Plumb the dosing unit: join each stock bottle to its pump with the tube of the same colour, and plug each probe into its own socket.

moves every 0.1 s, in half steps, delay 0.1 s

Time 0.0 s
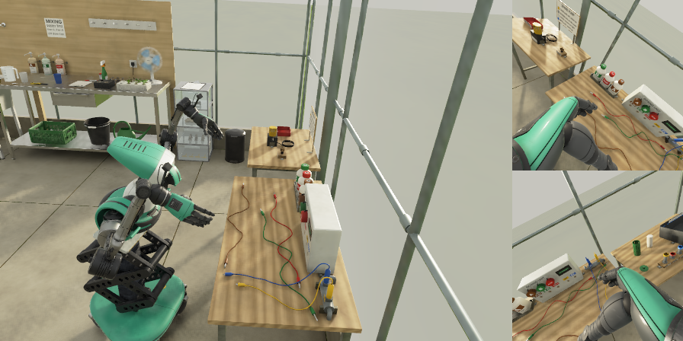C527 R456676529546556569575517436096t515488623i521606624m504606625r487607622l472604602e374719499 L453666689544557430437464431096t515512623i521394624m504394625r487393622l472396602e379696745

hold
R497494500 L497496500
R496484502e499486502 L496484502e497488503
R493470502e493472505 L493472502e493472505
R493456502500500497500e486456504 L493458502500500497500e491456508
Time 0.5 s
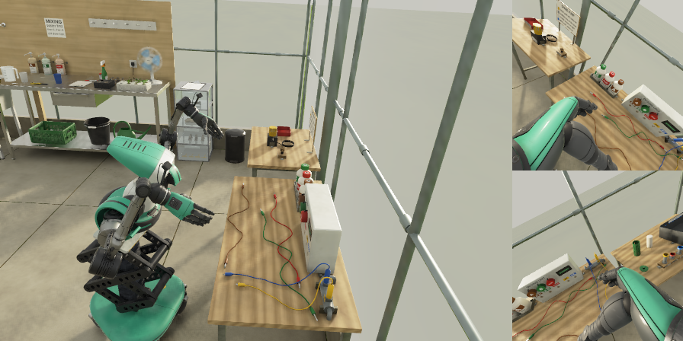C527 R455672529546556569575516436096t515488623i521606624m504606625r487607622l472604602e374716500 L453664689544557430437464431096t515512623i521394624m504394625r487393622l472396602e379694745

R493448502e486450507 L493450502e486448507
R497442500e495442509 L496442502e485438503
R500444500e496444510 L500444500e483438501
R503452500e493448508 L501452498e486442504
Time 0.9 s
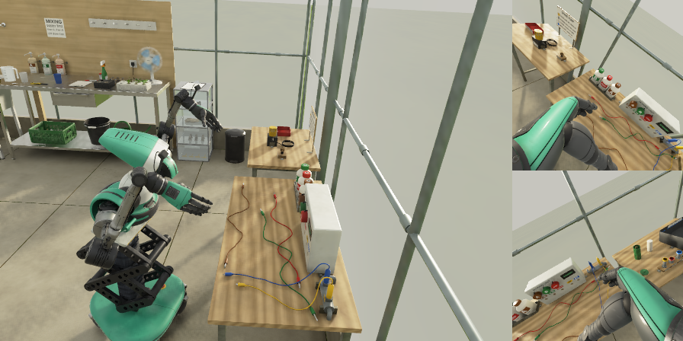C527 R454661529546556569576516437096t515488623i521606624m504606625r487607622l472604602e373705501 L451653690544556430436465431096t515512623i521394624m504394625r487393622l472396602e375682746

R500456500e486450507 L500456500e488446505
R500456500e485450505 L500456500e488448505
R499458502e488452505 L500458500e488450505
R502458501e489452506 L500458500e489448504
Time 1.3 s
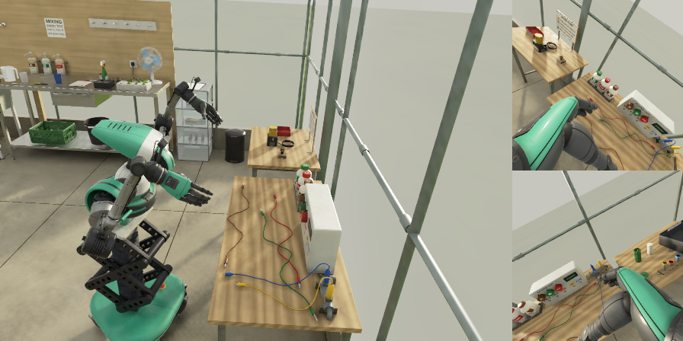C527 R454653529546556569576516437096t515488623i521606624m504606625r487607622l472604602e371698502 L451645690544556430436465431096t515512623i521394624m504394625r487393622l472396602e373674747

R503458500e489452506 L500458500e489450504
R501460498e489454506 L503460500e490452505
R500460500e490456505 L503460500e490450505
R500454500e492450506 L501454498e489444504
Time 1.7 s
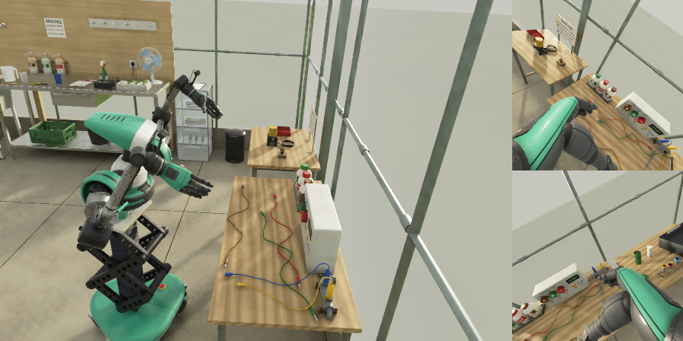C527 R454645529546556569576516436096t515488623i521606624m504606625r487607622l472604602e369688503 L452637690544556430436465431096t515512623i521394624m504394625r487393622l472396602e371663747

R501452498e492448506 L500452500e489442501
R501458498e492450506 L500454500e490446502
R503460500e492452506 L503456500e492446501
R504460501e492452506 L504458498e493448502
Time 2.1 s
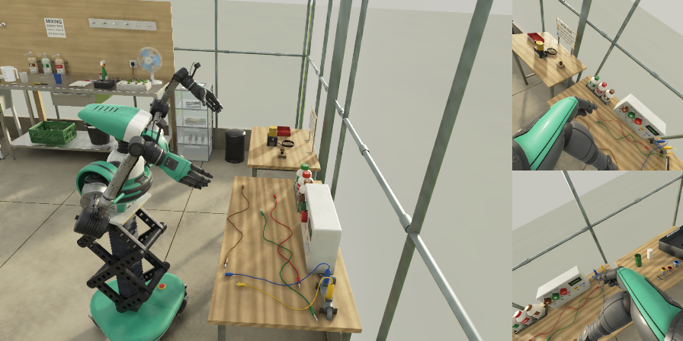C527 R454635529546556569576516436096t515488623i521606624m504606625r487607622l472604602e367676505 L452626689544556430436465431096t515512623i521394624m504394625r487393622l472396602e369650748

R503460500e493452505 L504458498e493448502
R503464500e492454503 L503462500499500502500e496452505
R501470498e487458502 L503470500e498458506
R504484498500500503500e493472502 L503484500e502474504
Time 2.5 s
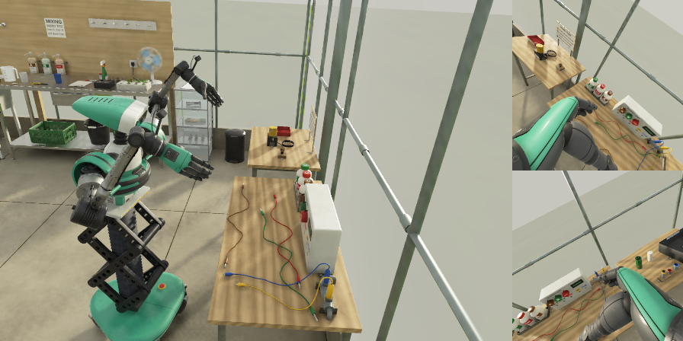C527 R455628529546556569576516436096t515488623i521606624m504606625r487607622l472604602e366669506 L452619689544556430437464431096t515512623i521394624m504394625r487393622l472396602e368642748

L504496498502500501500e503490503
hold
hold
hold
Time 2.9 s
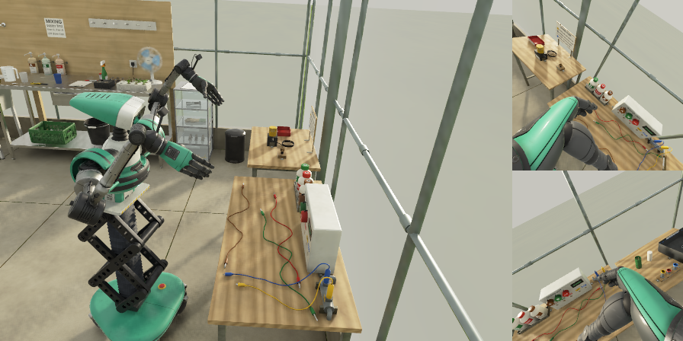C527 R456628529545557569575517437096t515488623i521606624m504606625r487607622l472604602e365665506 L453619689543557430437464431096t515512623i521394624m504394625r487393622l472396602e368639749

hold
hold
B502498500
B506494499
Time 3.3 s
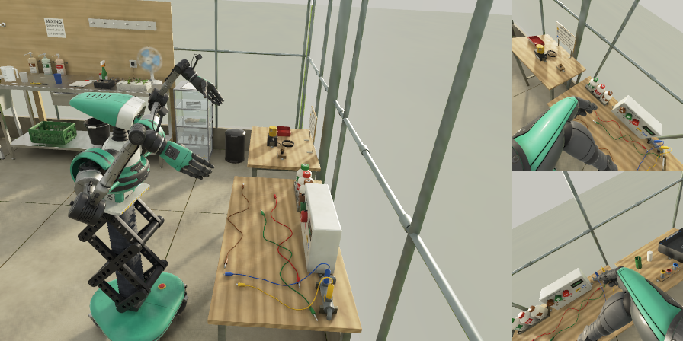C527 R455627529545557569575517436096t515488623i521606624m504606625r487607622l472604602e365665506 L453618689543557430437464431096t515512623i521394624m504394625r487393622l472396602e368638749

B511487499
B517480499
B522474498
B527468497
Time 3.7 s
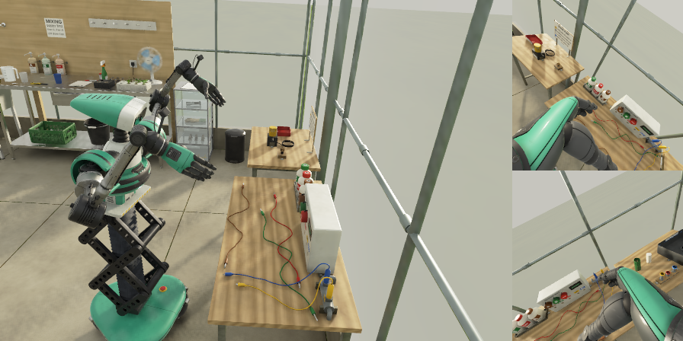C527 R459627521546557568575516436096t515488623i521606624m504606625r487607622l472604602e369665497 L457618681543557430437464432096t515512623i521394624m504394625r487393622l472396602e373639740

L502498494 B532463497
B536458497
B540454497
B542450496
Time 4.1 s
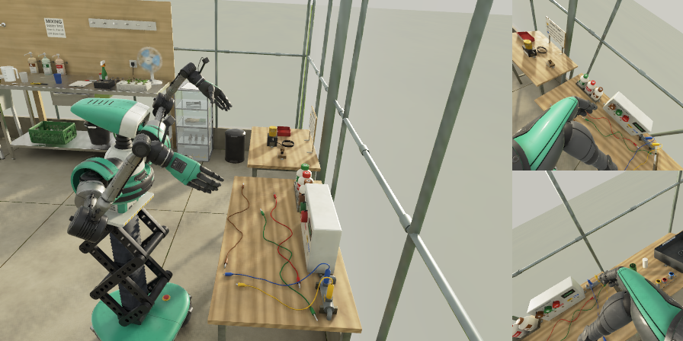C527 R466627503546557568575517436096t515488623i521606624m504606625r487607622l472604602e375665484 L466618664543557430436464432096t515512623i521394624m504394625r487393622l472396602e380638727

B545448496
B546446495
B548444496
B549443496
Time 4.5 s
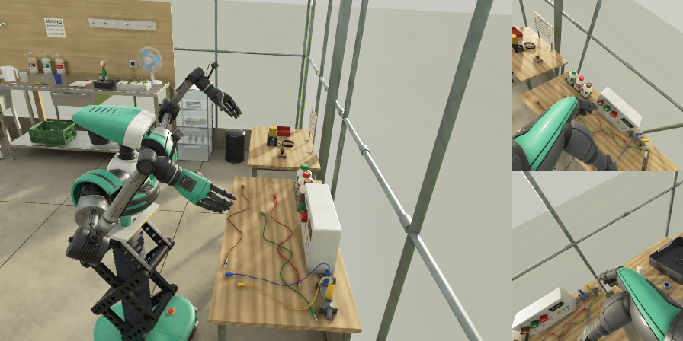C527 R477627477547557568574517435096t515488623i521606624m504606625r487607622l472604602e385665459 L479618637542557429435464433096t515512623i521394624m504394625r487393622l472396602e393638702

B549444496
B547445495
B545447495
B543449496
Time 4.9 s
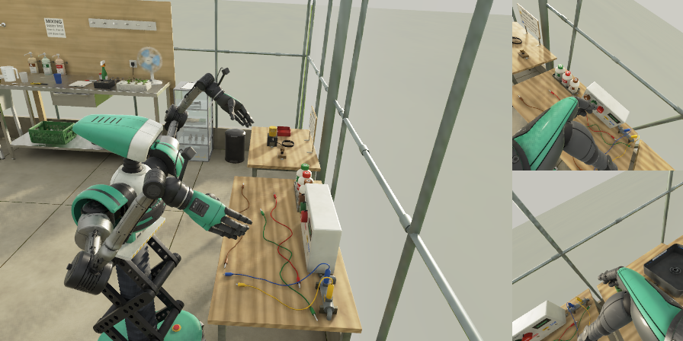C527 R489628448548557567573517434096t515488623i521606624m504606625r487607622l472604602e396665432 L492618609541557429435464434096t515512623i521394624m504394625r487393622l472396602e408638675

B541453497
B538456497
B534461497
B529466497
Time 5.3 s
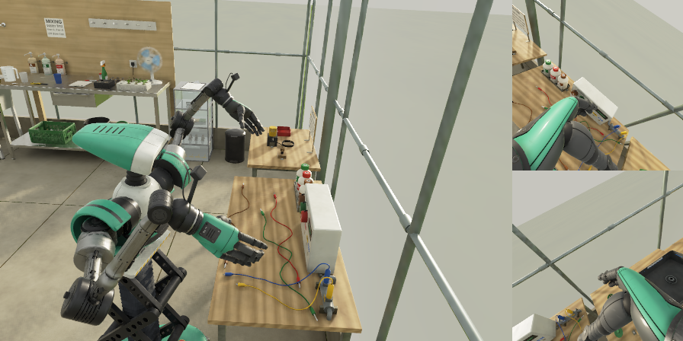C527 R498627425548556567573517433096t515488623i521606624m504606625r487607622l472604602e405665409 L503618585540557428434464434096t515512623i521394624m504394625r487393622l472396602e419638651

B524472498
B519478498
B514484499
B508491499
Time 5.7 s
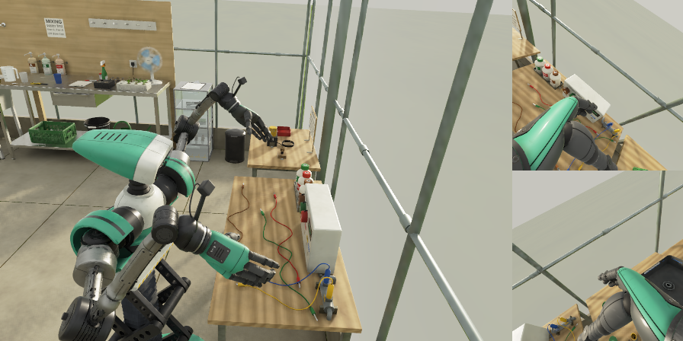C527 R503628411549556567572517433096t515488623i521606624m504606625r487607622l472604602e411665395 L509618571540557428433464434096t515512623i521394624m504394625r487393622l472396602e426638637

hold
hold
hold
hold
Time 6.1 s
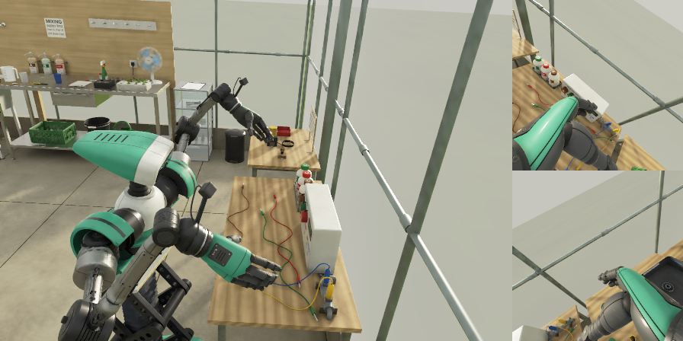C527 R504627410549557566572517433096t515488623i521606624m504606625r487607622l472604602e412665392 L509618571540557428433464435096t515512623i521394624m504394625r487393622l472396602e428638634

hold
hold
hold
hold
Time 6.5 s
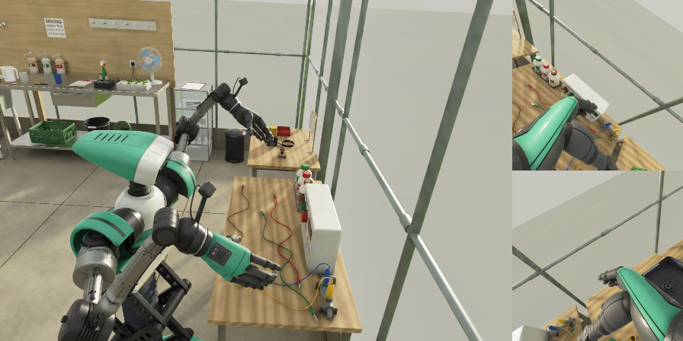C527 R504627410549557566572517433096t515488623i521606624m504606625r487607622l472604602e412665392 L510618570540557428433464435096t515512623i521394624m504394625r487393622l472396602e428638634

hold
hold
Li499500500m500513500r500505501
Li496500500m500539491r500528499l501515506
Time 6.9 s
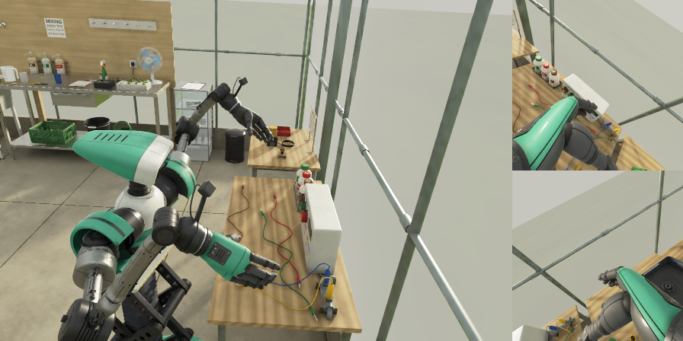C527 R504627410549557566572517433096t515488623i521606624m504606625r487607622l472604602e412665392 L509618570540557428433464435096t515512623i521394624m504394625r487393622l472396602e428638634

Li495500500m501556468r501560478l505546502
Li495500500m502547454r502559452l507563478
Lm502523460r504535447l506547454
Lr502508466l503520459
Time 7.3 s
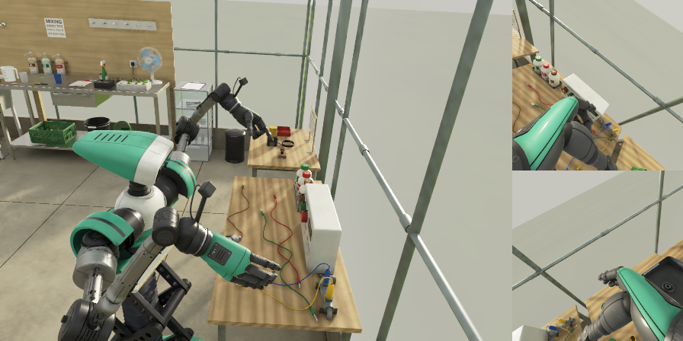C527 R504627410549557566572517433096t515488623i521606624m504606625r487607622l472604602e412665392 L509618570540557428433464435072t515512623i515395624m506456582r490460579l478460583e428638634

Lm501501492l501501477
hold
Lm500500499r500500499
Ll500500498
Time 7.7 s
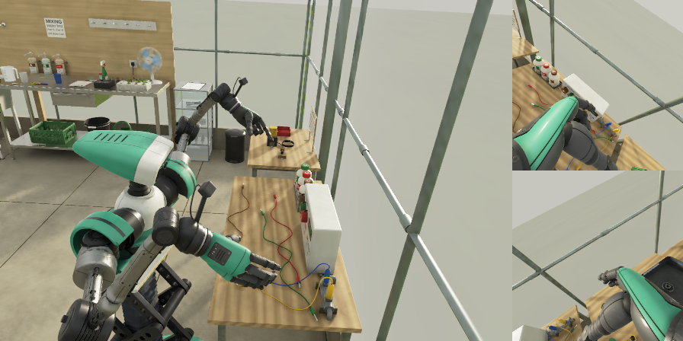C527 R504627410549557566572517433096t515488623i521606624m504606625r487607622l472604602e412665392 L510618570540557428433464435072t515512623i515395624m506456574r490460566l478461560e428638634

Ll500500499
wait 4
L499494502501504498500t500497501i500508502
L497486503504508495500t500492502i500514502
L500482506509516492500t500489501i500516497
L506488505513524490500t500489501i500512494
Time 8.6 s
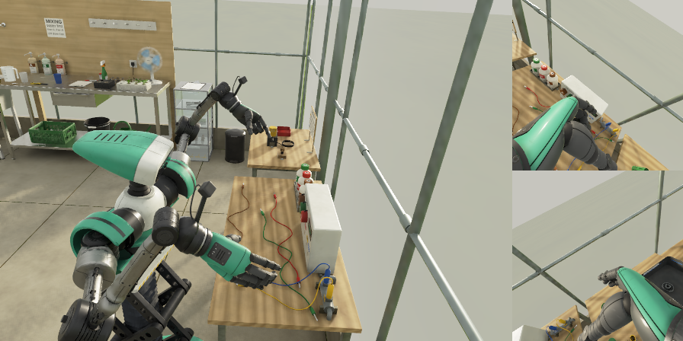C527 R504627410549557566572517433096t515488623i521606624m504606625r487607622l472604602e412665392 L509616571537558428429468437058t515505625i515409625m506456574r490460566l478461560e428639634

L519512503519530487500t500491498i500510486
L530540499520532486500t500491493i501511485
L541576496522530487500t500489486i502510489
L546598492521524491500t500489484i501510495
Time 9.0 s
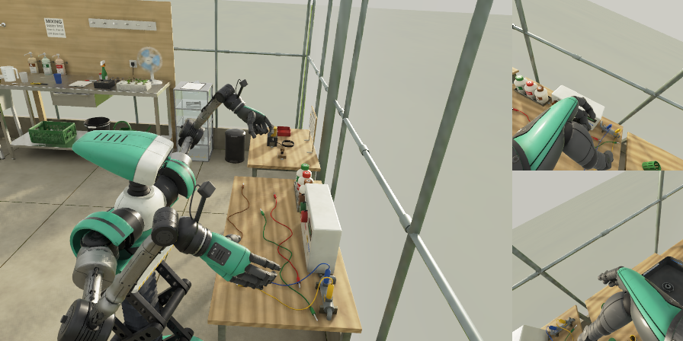C527 R504627410549557566572517433096t515488623i521606624m504606625r487607622l472604602e412665392 L513621571528564429416480449039t516493621i516422610m506456574r490460566l478461560e433643636

L540598490518518494500t500489488i500503499e590612503
L532586485514514496500t501490495i500501500e615628477
L527578484513510498500t500492498i501508497m500500499r500500499l500500499
L530590484513510498500t500498499i500502500m499500500r499500500l501500500
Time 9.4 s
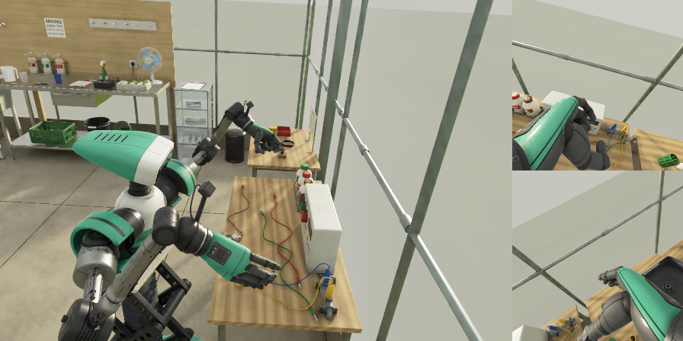C527 R504627410549557566572517433096t515488623i521606624m504606625r487607622l472604602e412665392 L521642568522571433409489459021t516479607i517429607m506456574r490460566l478461560e456671634

L534608482514510499500t501498499m500500501r500500501
L537624479516512500500m500500501r500500501
L538626477517512499500t501495498i501506498m500500499r500500499l500500499
L538626477517512499500t500502500i500500501m500500499r500500499l500499500
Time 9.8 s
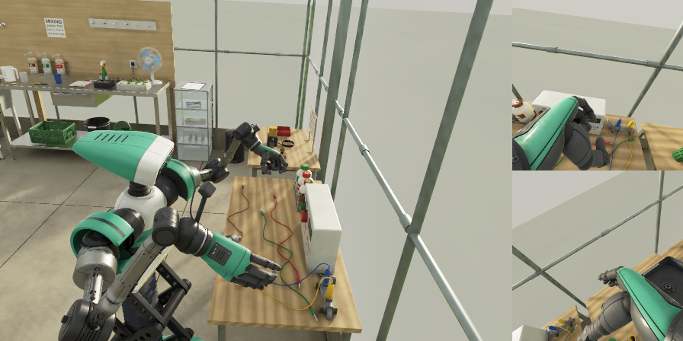C527 R504627410549557566572517433096t515488623i521606624m504606625r487607622l472604602e412665392 L528666565517578439406494466018t517476606i517431607m506456574r490460566l479461560e461692627

L537626476514512499500t500500501i500499501m500501500
L535626475514512499500m500500501r500500501
L535626475514512499500i500499500
L536626473516512500500l500501500
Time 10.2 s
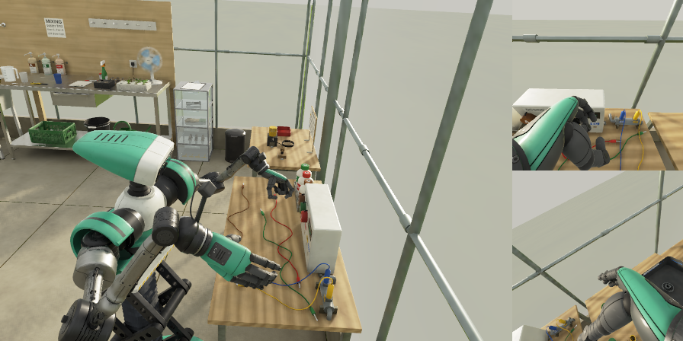C527 R504627410549557566572517433096t515488623i521606624m504606625r487607622l472604602e412665392 L534688561513583445404497473018t517476607i517430608m506457574r490460566l479460560e457703624

L536626473513512500500
L538626475513512500500
L538626475511510499500
L539626473511510499500
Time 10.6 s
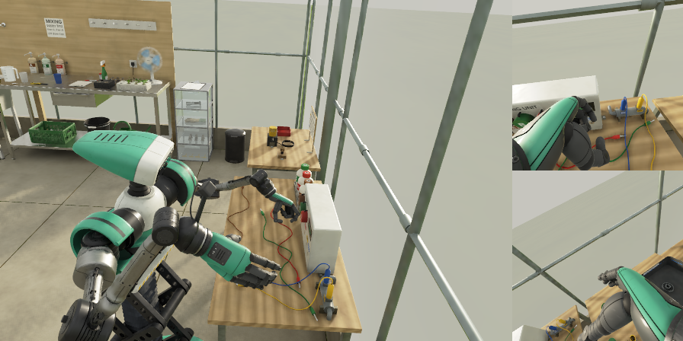C527 R504627410549557566572517433096t515488623i521606624m504606625r487607622l472604602e412665392 L542717555507588453402499483018t517476607i517430608m506456574r490460566l479461560e453711621

L539626473511510499500
L539626476511510499500
L539624476508510499500
L537618476508510499500
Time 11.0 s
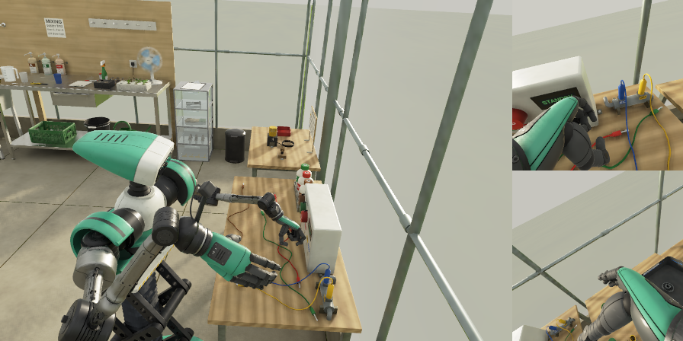C527 R504627410549557566572517433096t515488623i521606624m504606625r487607622l472604602e412665392 L549743550503591460400499490018t517476607i517430608m506456574r490460566l479461560e454717615

L534608476508508499500
L527588481507506498500
L519566484
L511540491501502498500
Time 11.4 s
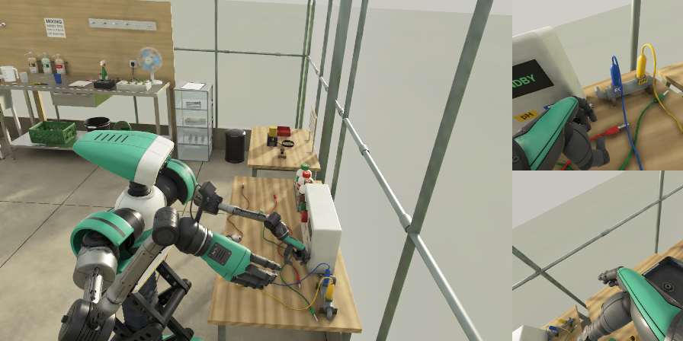C527 R504627410549557566572517433096t515488623i521606624m504606625r487607622l472604602e412665392 L554762546501593464400500496018t517476607i517430608m506456574r490460566l479461560e456722608

L507520495
L504506498
hold
hold
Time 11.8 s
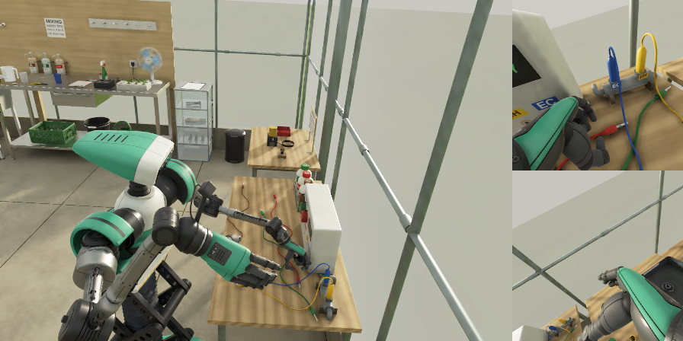C527 R504627410549557566572517433096t515488623i521606624m504606625r487607622l472604602e412665392 L554764545501593464400500497018t517476607i517430608m506456574r490460566l479461560e457723607

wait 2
L501506498t500499500i500501500
L504514493t500497500
L506530487t500491497i501509497m500500498r500500498l500499499
L509538484t500498500i500502500m500500499r500499500l501500500
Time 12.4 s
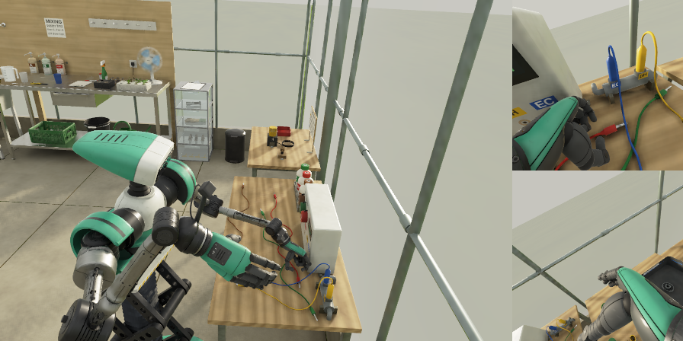C527 R504627410549557566572517433096t515488623i521606624m504606625r487607622l472604602e412665392 L555766544501593464400500496016t517474607i517431608m506456574r490460566l479461560e457724605

L506542484502502501500t501497499i501504499
L503536487t502486494i503514493m500500498r500500498l500500498
L502524491501500498500t500500501i500500501m500500501r500501500l500499500
L500514494t501493498i501507498m500500499r500500499l500500499
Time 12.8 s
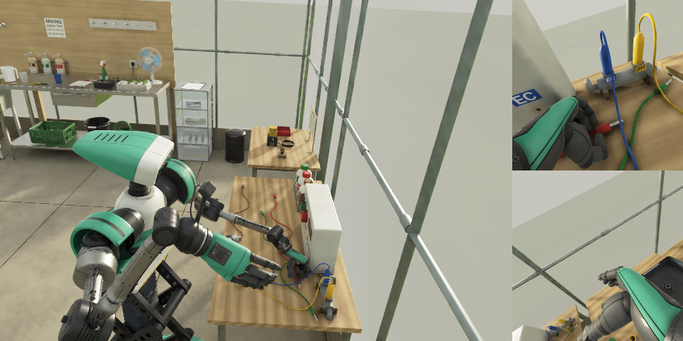C527 R504627410549557566572517433096t515488623i521606624m504606625r487607622l472604602e412665392 L556774541501593464400500497003t518466604i519440604m506457572r490460565l479461558e458726601

L497512497t499505503i498494504m500500502r500500501l500500501
hold
Lt499507502i498494502r500500501
L500500500
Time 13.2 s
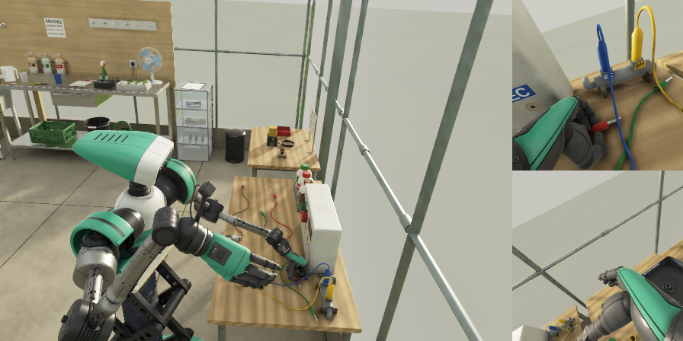C527 R504627410549557566572517433096t515488623i521606624m504606625r487607622l472604602e412665392 L556775541501594465400500497008t518469606i518435608m506457574r490460566l478461559e458726601

Li500499500
Lt500496501i501505500
Lt500496500
L500502500i501505500
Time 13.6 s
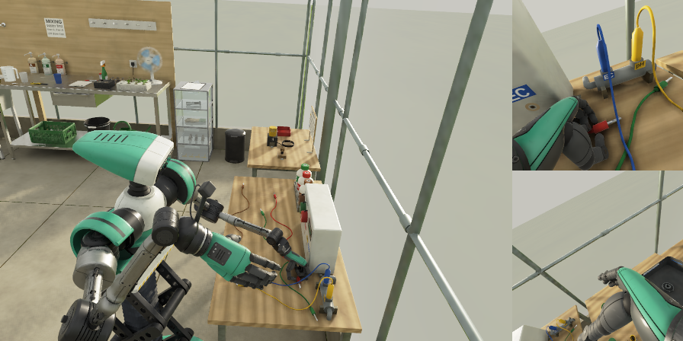C527 R504627410549557566572517433096t515488623i521606624m504606625r487607622l472604602e412665392 L556775541501594465400500497007t518469607i518437608m506457574r490460566l478461559e458726601

Lt500497500i501506500
hold
L500502500t500501500i500501499
Lt501490494i502511492m500500498r500500499l501500499
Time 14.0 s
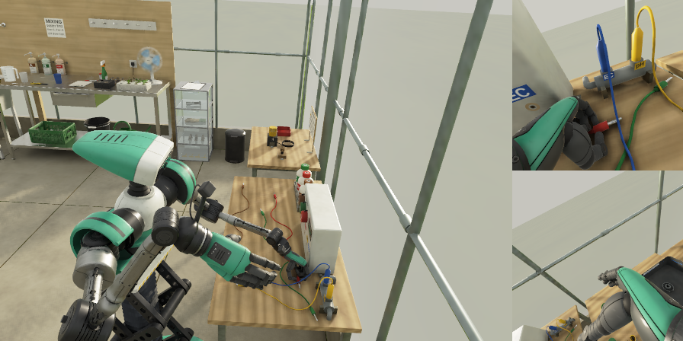C527 R504627410549557566572517433096t515488623i521606624m504606625r487607622l472604602e412665392 L556775541501594465400500497004t518468607i519441609m506457574r490460566l478461559e458726601

Lt502478486i504521484m500500497r500500497l501500497
Lt504470479i506527477m500500497
Lt503475484i505523483m500500497r500500497
Lt503477487i504522486m500500497r500500497l501500498
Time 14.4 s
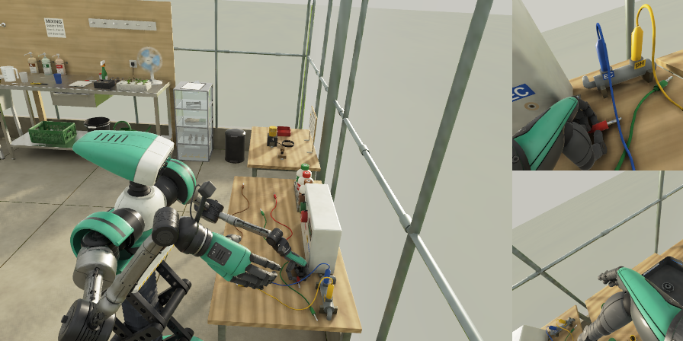C527 R504627410549557566572517433096t515488623i521606624m504606625r487607622l472604602e412665392 L556776541501594465400500497000t518465605i519442606m506456571r490460563l479461557e458726601

Lt502482490i504519489m500500497l501499498
Lt502486493i503516492m500500497r500500497l500500498
Lt502487493i503515492m500500497r500500497l500500498
hold
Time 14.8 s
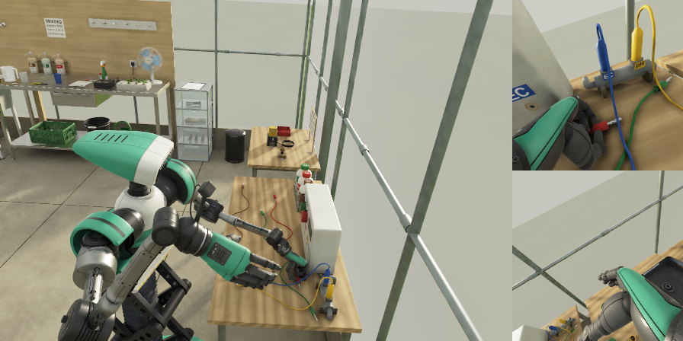C527 R504627410549557566572517433096t515488623i521606624m504606625r487607622l472604602e412665392 L556775541501594465400500497001t518465606i518442608m506456567r490460560l479460554e458726601

Lm500500497r500499497l500499498
L500498500m500500497l500499498
L500494500
L499484502m500499498r499499499l500499499
L495470506499496502500
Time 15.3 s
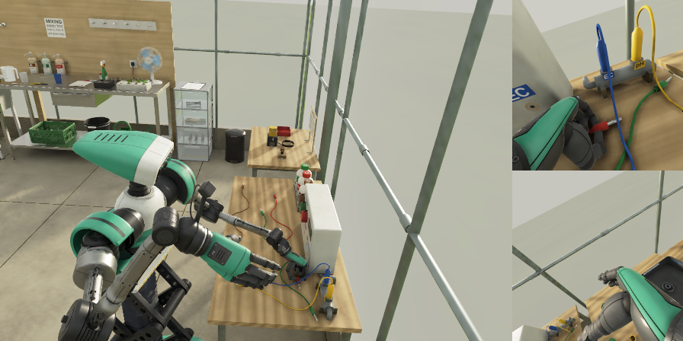C527 R504627410549557566572517433096t515488623i521606624m504606625r487607622l472604602e412665392 L556775541501594465400500497001t518466606i518442608m506456563r491459557l479459552e458726601

L487458518497488500500
L476450534496478502500r500498499
L460450555495464503500
L450454576493450505500t502483490i504518489
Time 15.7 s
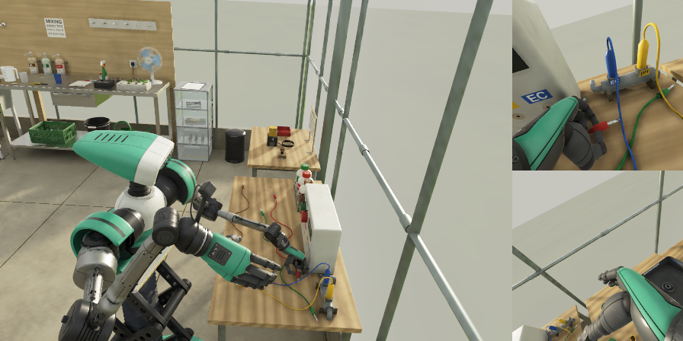C527 R504627410549557566572517433096t515488623i521606624m504606625r487607622l472604602e412665392 L554768544504593463401500489002t518466606i518442608m506455562r490458556l478459551e455726605

L447462592493438505500t503480487i505520486
L449468602492430506500t503477485i505523483
L457474605492428506500t503474482i506525480
L468482607490426505500t504472480i507527478
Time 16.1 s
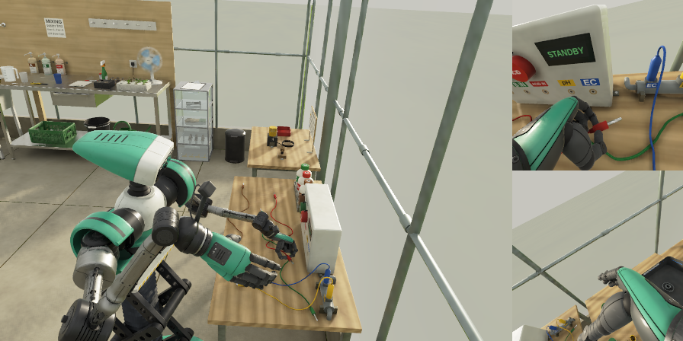C527 R504627410549557566572517433096t515488623i521606624m504606625r487607622l472604602e412665392 L544760561516591463413496452001t518465605i518443608m506455562r490457556l478459551e442727611

L481488608490426505500t505471478i507528476e472512489
L489496607491424508500e490514484
L503502603491426508500e510514477
L514510597492428506500e525514471
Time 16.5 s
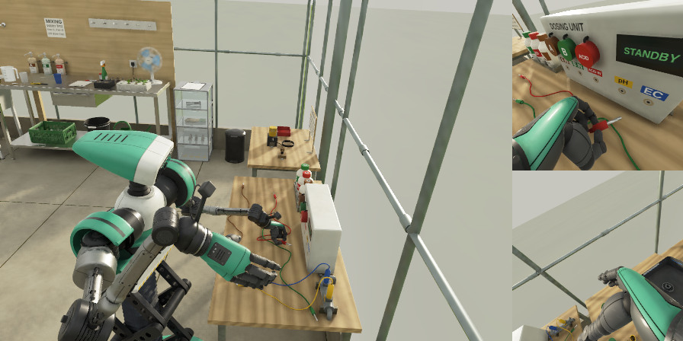C527 R504627410549557566572517433096t515488623i521606624m504606625r487607622l472604602e412665392 L540757585532590470453488413001t518464605i518442607m506455562r490457556l478459551e436730609

L523510583493438505500
L526512568495450503500
L526510546497466503500
L523506525499480502500t503474480i507528477
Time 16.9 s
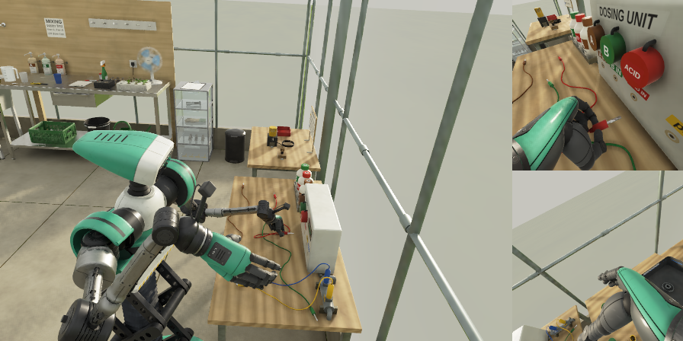C527 R504627410549557566572517433096t515488623i521606624m504606625r487607622l472604602e412665392 L544758600539590479487483402000t519464605i518442608m506455562r490457556l478459551e441731605

L518502510t503477484i506525481m500499500l500499499
Lt502481488i505522485m500499499r500499499
L504498501t501485491i504518489m500499498r500499498l500499499
Lt501488493i503515491m500500499r500499499
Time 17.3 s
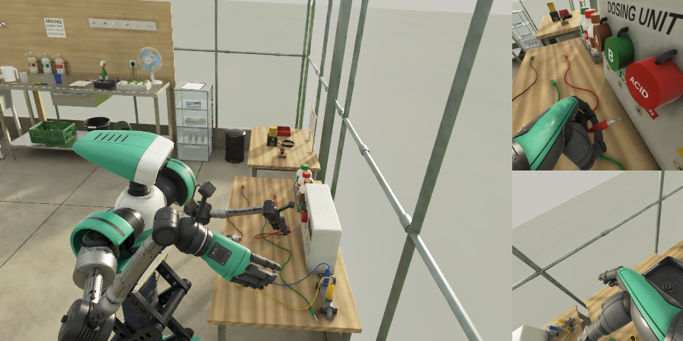C527 R504627410549557566572517433096t515488623i521606624m504606625r487607622l472604602e412665392 L547759603540590482496482402001t518464605i518442608m506454562r490457555l478458550e445731603

hold
hold
L503500500
L508500499m500500501r500500501l500501501
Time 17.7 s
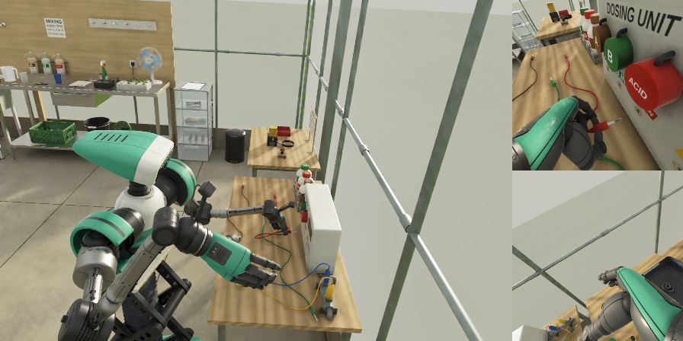C527 R504627410549557566572517433096t515488623i521606624m504606625r487607622l472604602e412665392 L547759603540590482496482402002t518465606i519442608m506455561r490456555l478457550e446731603

L517500499
L524500500
L531500501
L530500499
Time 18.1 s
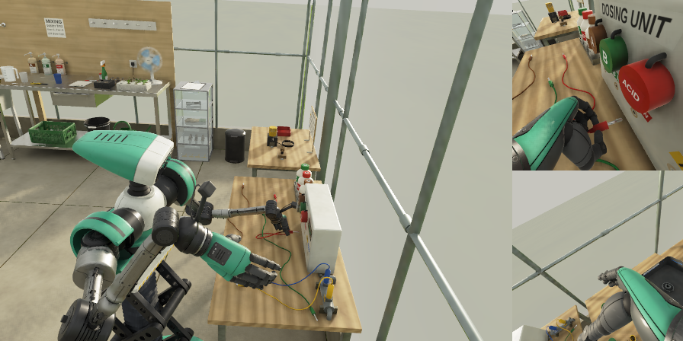C527 R504627410549557566572517433096t515488623i521606624m504606625r487607622l472604602e412665392 L551759603540590482496482402002t518465605i519442608m506455562r490456556l478458551e450730601

L523500498
L514500499
hold
hold
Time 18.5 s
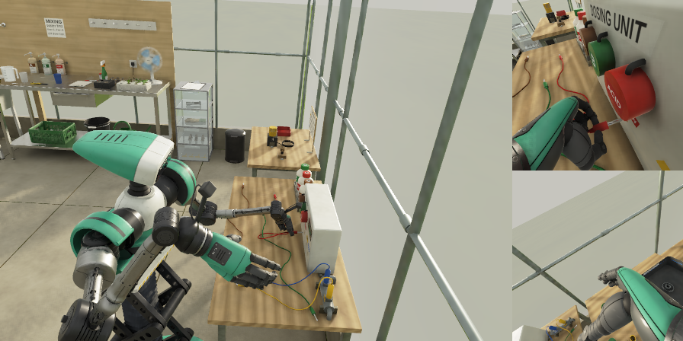C527 R504627410549557566572517433096t515488623i521606624m504606625r487607622l472604602e412665392 L555760603540590482496482402002t518465605i519442608m506455562r490456556l478458551e452729600

hold
hold
L502498504
L505498507
L509498505
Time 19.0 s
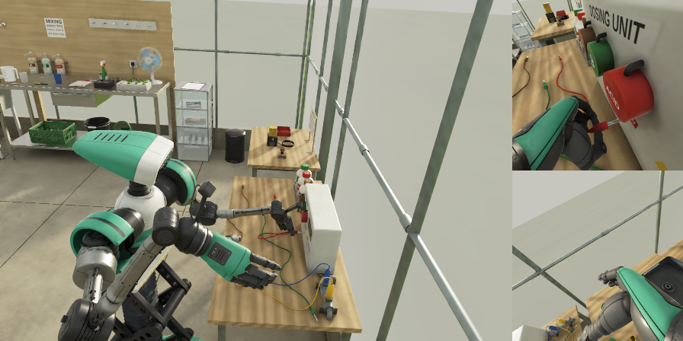C527 R504627410549557566572517433096t515488623i521606624m504606625r487607622l472604602e412665392 L556760603540590482496483402002t518465605i519442608m506455562r490456556l478458551e453729600

L510500501
L510498498
L508494497
L508494497
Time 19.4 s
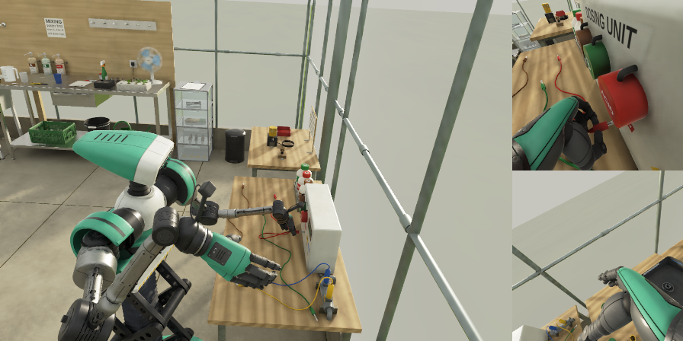C527 R504627410549557566572517433096t515488623i521606624m504606625r487607622l472604602e412665392 L558759603540590482496482402002t518465605i519442608m506455562r490456556l478458551e454729600

L508494497
L511496496
L513496498
L513498498500500500500t502483490i503518488m500500501l501500500
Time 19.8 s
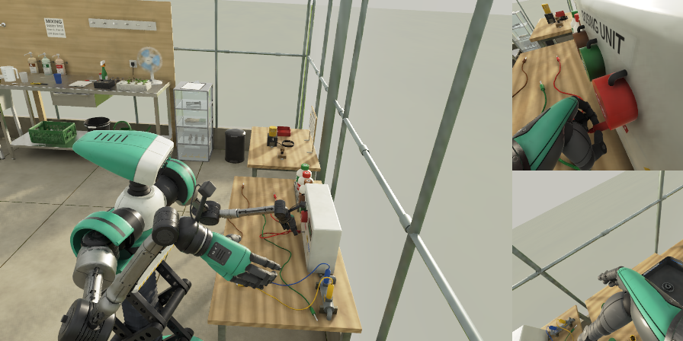C527 R504627410549557566572517433096t515488623i521606624m504606625r487607622l472604602e412665392 L560759603540590482496482402002t518465605i519442608m506455562r490456556l478458551e457728599

L497498500t503479487i504522484
hold
hold
hold
